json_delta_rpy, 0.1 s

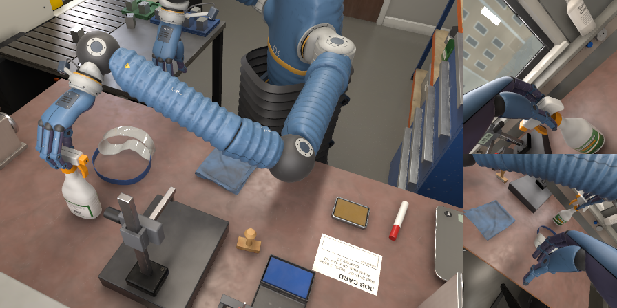R 585 268 201, -20 -18 -96, 70 66 -27, 39, tips 15 15 144, 23 68 142, 6 68 142, -10 69 138. L 902 495 205, 21 21 -95, -69 -66 -30, 25, tips 16 -15 145, 24 -55 142, 6 -55 142, -10 -55 138. Camera 783 1090 769, -28 -63 -73, -93 37 4

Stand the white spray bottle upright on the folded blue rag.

{"right": {"position": {"x": 0.0, "y": -0.1, "z": 0.0}}, "left": {"position": {"x": -0.3, "y": -0.3, "z": 8.5}, "grip": 0.09}}
